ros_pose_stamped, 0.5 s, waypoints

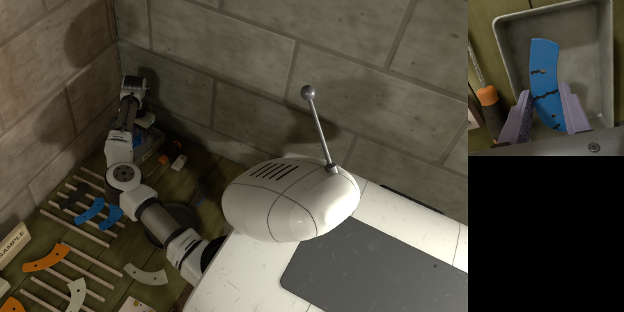R 787 -387 69, 0 1 -100, 100 -2 0, 31. Base. Camera 83 434 1237, 26 -60 -76, -87 -49 9
pose: {position: {x: 0.7868, y: -0.3871, z: 0.0689}, orientation: {x: -0.713, y: -0.701, z: -0.003, w: 0.004}}
gripper: {position: 0.0308}
base: {forward: 0.0000, left: 0.0000, turn_left: 0.000}

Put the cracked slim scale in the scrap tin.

pose: {position: {x: 0.7984, y: -0.3893, z: 0.0692}, orientation: {x: -0.720, y: -0.694, z: -0.005, w: 0.000}}
gripper: {position: 0.0286}
base: {forward: 0.0001, left: 0.0000, turn_left: 0.000}
